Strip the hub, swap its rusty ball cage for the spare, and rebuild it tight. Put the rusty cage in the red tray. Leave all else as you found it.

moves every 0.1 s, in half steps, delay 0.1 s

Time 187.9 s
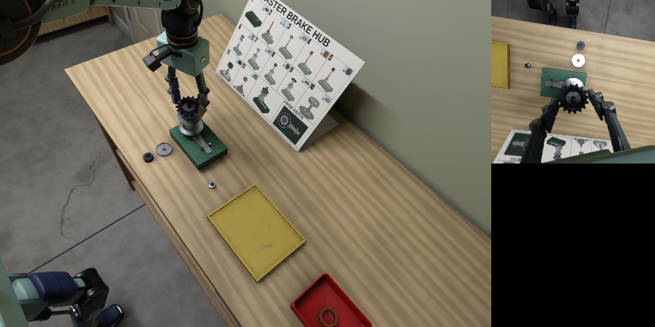C557 R477642386500600500412500547067e444537312

hold
hold
R500508500
R500514500500500500513
R500512500
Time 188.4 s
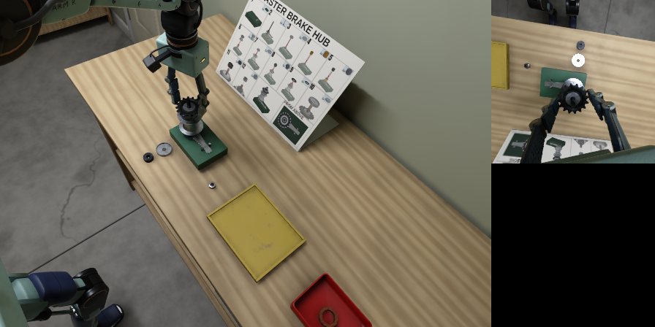C557 R477644386500600500412500547068e444537312

hold
hold
R500498500
R500486500
R500472500
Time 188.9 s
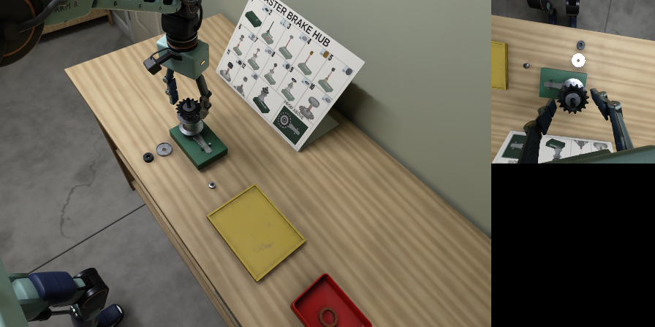C557 R477644386500600500412500547081e444538313

R500452500
R497440497500500500480
R480448485500508500500
R460468471498514500500
R440504459498520500500
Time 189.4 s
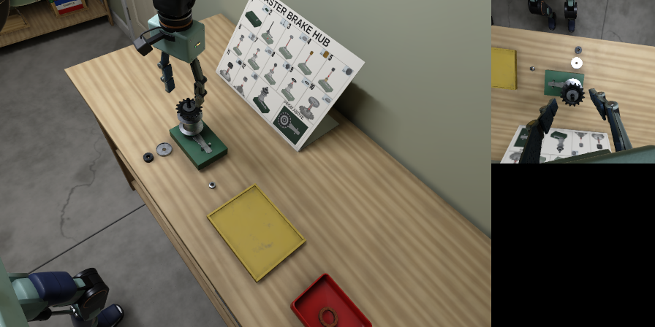C557 R474631384500600501414500551069e441532309

R433542455500524500500
R443574461500524500500
R463590474498524500500
R478602485499524502500
R485602491500522502500
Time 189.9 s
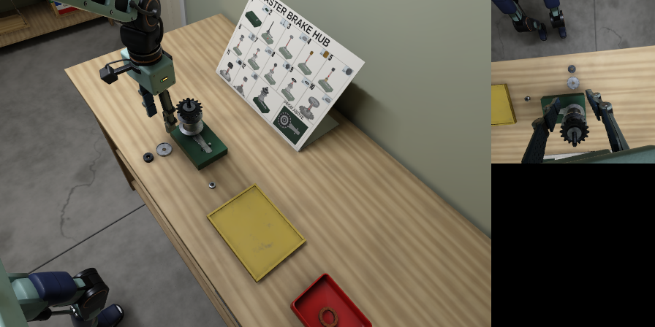C557 R460648375500600500427500568061e434526306

R490596494500522500500
R497582497500518500500
R500558498500510500500
R500532500
R498510500
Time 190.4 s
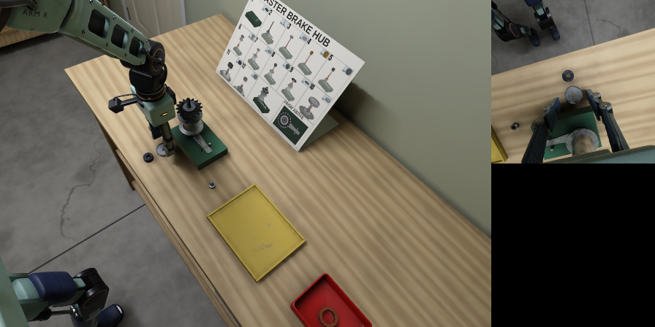C557 R459669373500600500438500579061e437535316

R500502500
hold
hold
R500512500
R500524500
R500522500
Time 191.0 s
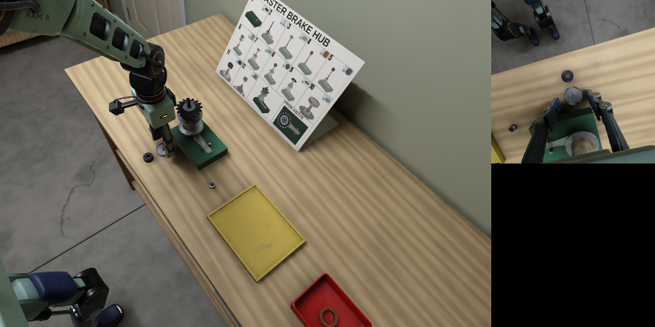C557 R458671373500600500438500578060e438537317

R500510500
R500502500
hold
R500500500500500500460
R500500500500500500460
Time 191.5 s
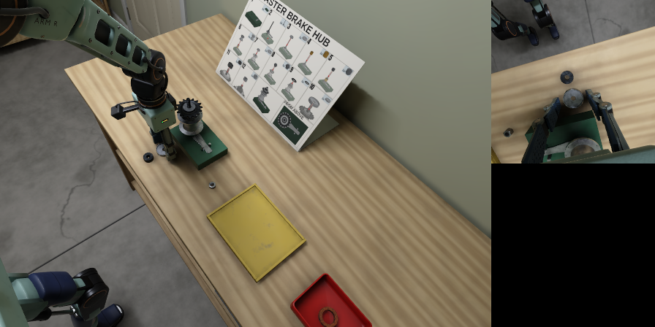C557 R458674373500600500438500578061e438538318

R500500500500500500460
R500500500500500500460
R500500500500500500460
R500500500500500500490
R500488500500500500490
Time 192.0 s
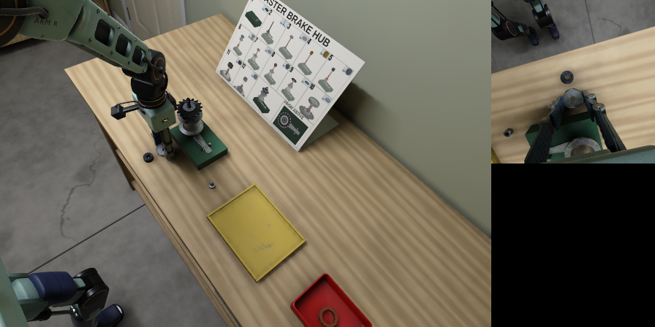C557 R458674373500600500438500578044e438538318

R500466500500500500490
R500440500500506500500
R502420500500514500500
R505408503500520500500
R507408504498522500500e483464467
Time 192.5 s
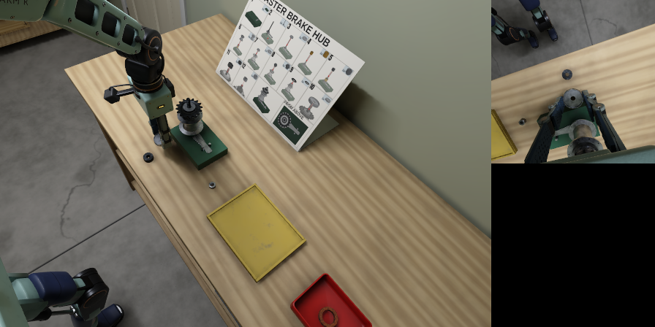C557 R459659373500600501444500583044e435532313

R515410509498522500500
R522412515500522500500
R533420523500522502500
R548426533498522500500
R557450537498520500500
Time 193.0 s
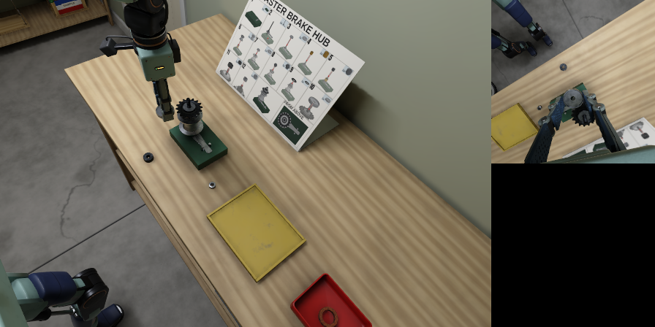C557 R465635378500600501463499593044e431525306

R557476539500518500500
R547496531502514500500
R530508519502510500500
R515510511
hold
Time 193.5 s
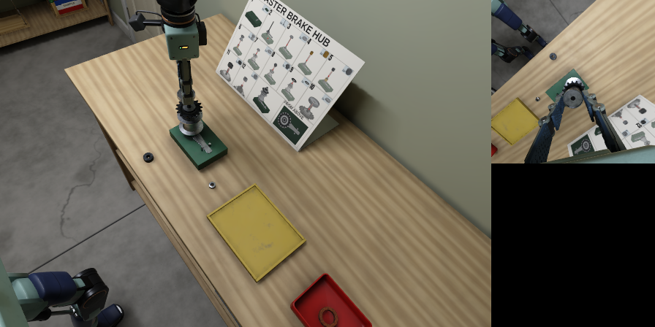C557 R477631386499600500475500597044e436532312

hold
hold
R500508500
R502516500
R502520500
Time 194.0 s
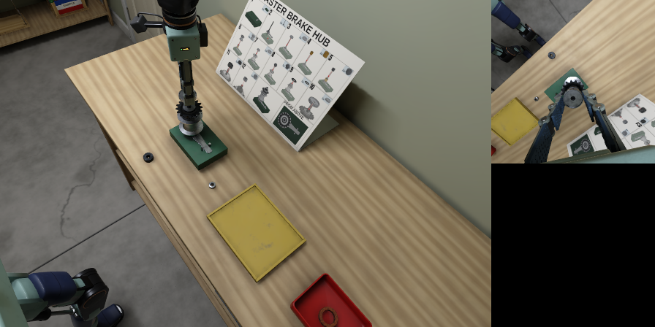C557 R477632386500600501475499597044e437532313

R500520500
R500526500
R500530500
R500526500
R500518500500494500500
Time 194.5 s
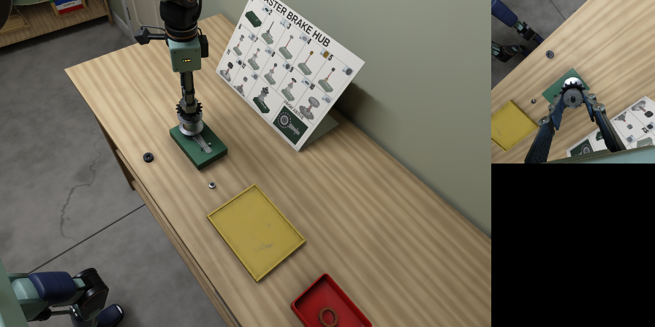C557 R477639386500600500475500597044e438534314

R500510500500454500500
R500504500500412498500
R502500500500396498500
R500500500500402500500
R500504500500438502500
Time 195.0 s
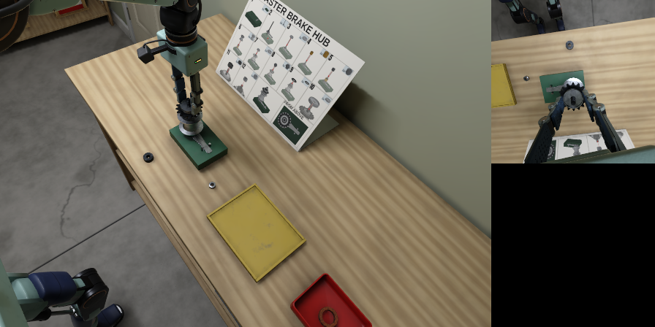C557 R477641386500600500422500562044e441536313

hold
R500502500
hold
hold
R500504500500500500513
hold
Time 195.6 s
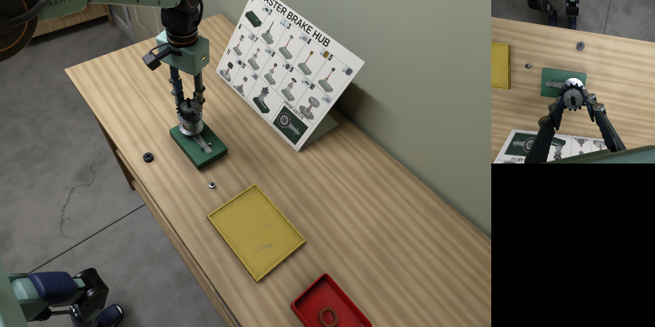C557 R477642386500600500412500547044e443537313

hold
hold
R500498500
hold
R500494500
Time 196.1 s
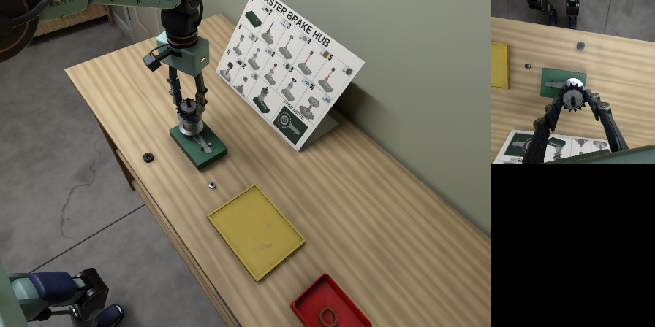C557 R477642386500600500412500547057e443537313

R500484500
R500470500
R500456500
R490452492500502500487
R470460479500508500500
